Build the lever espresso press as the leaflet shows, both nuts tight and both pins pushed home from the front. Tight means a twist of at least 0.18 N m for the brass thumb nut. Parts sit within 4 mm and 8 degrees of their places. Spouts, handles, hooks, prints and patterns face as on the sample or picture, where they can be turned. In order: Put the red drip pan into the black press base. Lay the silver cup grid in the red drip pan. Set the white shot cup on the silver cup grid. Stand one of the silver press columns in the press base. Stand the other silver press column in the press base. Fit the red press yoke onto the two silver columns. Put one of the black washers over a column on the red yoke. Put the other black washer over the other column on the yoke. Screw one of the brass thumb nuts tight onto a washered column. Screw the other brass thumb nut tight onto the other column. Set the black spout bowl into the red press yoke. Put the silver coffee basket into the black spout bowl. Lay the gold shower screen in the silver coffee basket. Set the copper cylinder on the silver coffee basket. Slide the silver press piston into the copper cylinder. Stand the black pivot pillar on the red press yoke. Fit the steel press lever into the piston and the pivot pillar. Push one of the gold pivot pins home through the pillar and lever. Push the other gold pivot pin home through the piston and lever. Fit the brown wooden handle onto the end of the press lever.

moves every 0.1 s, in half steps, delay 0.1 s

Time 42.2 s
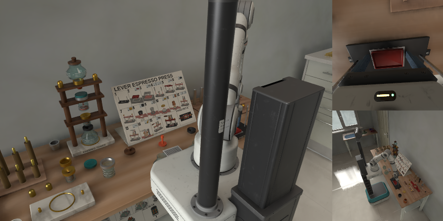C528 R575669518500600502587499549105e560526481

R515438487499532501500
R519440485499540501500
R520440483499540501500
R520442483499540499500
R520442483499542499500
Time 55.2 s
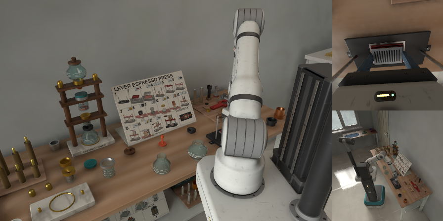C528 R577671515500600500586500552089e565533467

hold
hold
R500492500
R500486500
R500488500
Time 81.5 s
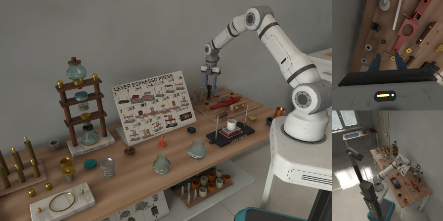C528 R558645598501600500588499452040e595537526

R405506519
R427506515
R451504509
R476502505
hold
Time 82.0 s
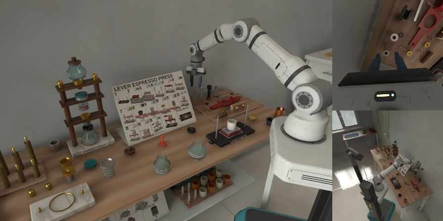C528 R539646602500600500588500452040e583550529

R500500500
hold
R500502500
R500518500
R500538500
R499552499500498500500
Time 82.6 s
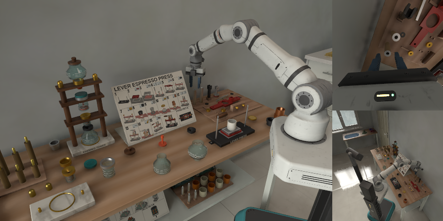C528 R539648602500600500588500452040e583551529

R499554499
R501546499
R500530500
R500514500
hold
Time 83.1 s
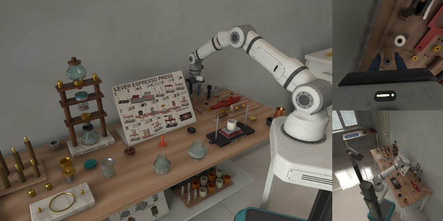C528 R538659602500600500588500453040e581557532

hold
hold
hold
R501500499500500500493
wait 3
R500498500500500500493
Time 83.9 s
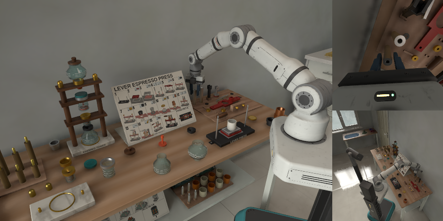C528 R538660602500600500588500453033e581557532

hold
R500500500500500500493
hold
R501500501500500500493
hold
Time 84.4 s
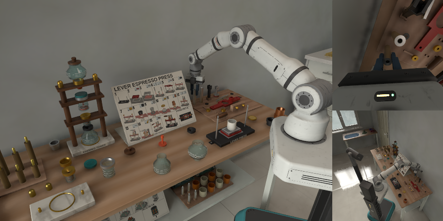C528 R538659602500600500588500453021e581557532

hold
R500500500
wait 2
R500482500
R500462500
R501444499
R504438493500502500500
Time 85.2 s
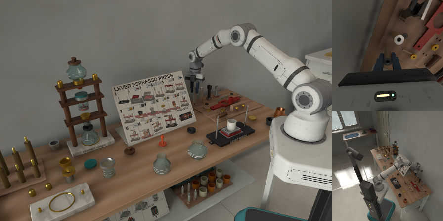C528 R539653602500600500588500453021e582554530

R507430471
R511424443
R516422420
R517428413
R518438408
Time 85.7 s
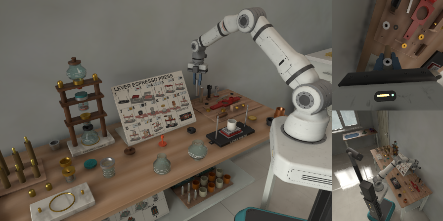C528 R541635588500600501588500452021e587533518

R519444404
R520458397
R522472393
R523484391
R523488388
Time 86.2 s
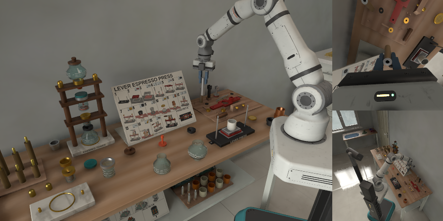C528 R546626561500600501588500452021e594516500

R523490388
R522490390
R523490391500502500500
R523490391
R523490391
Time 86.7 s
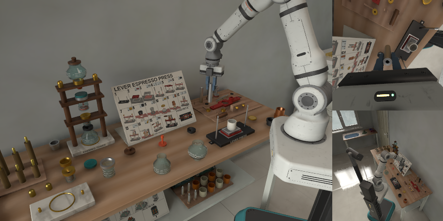C528 R551623533500600501587501451021e602505482

R522490393
R522490396
R519490404
R515492427
R510496453
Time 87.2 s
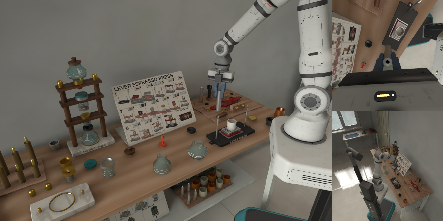C528 R556621509500600501587501451021e610500469

R503498479
R501498493
hold
hold
R491502489
R482506478
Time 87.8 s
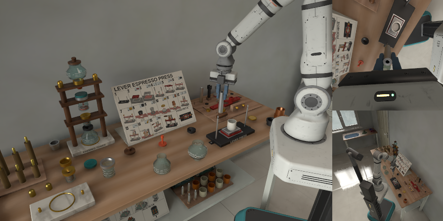C528 R556621505500600500587500451021e612499465

R483512480499500501500
R491516489
R497518497
R499518499
R500526500
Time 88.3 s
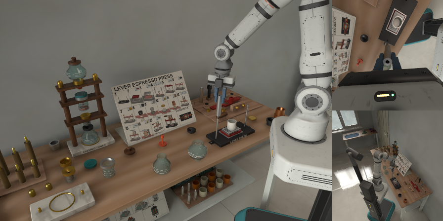C528 R553625502499600500587500451021e609500467

R500536500
R500550500
R500558500
R501562499
R501562499
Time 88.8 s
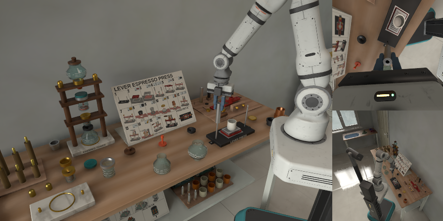C528 R553637502499600500587500451021e599503473

R500564500
R500562500
R500558500
R499550499
R499536499
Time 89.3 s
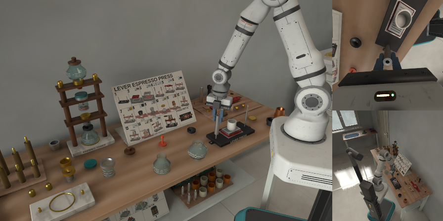C528 R553653502499600500587500451021e586511481

R500522500
hold
hold
hold
hold
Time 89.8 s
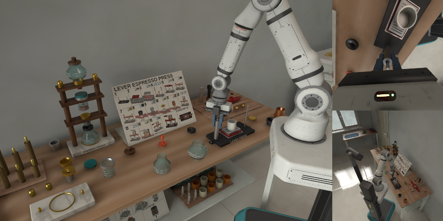C528 R553657501499600500587501451021e584512482

R500500500500500500513
hold
hold
hold
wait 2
R500476500500500500506
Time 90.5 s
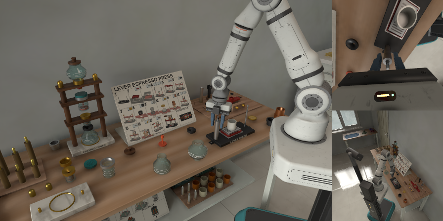C528 R553657502499600500587501451034e584512482

R500448500
R500424500
R500416506
R497428533
R498450565
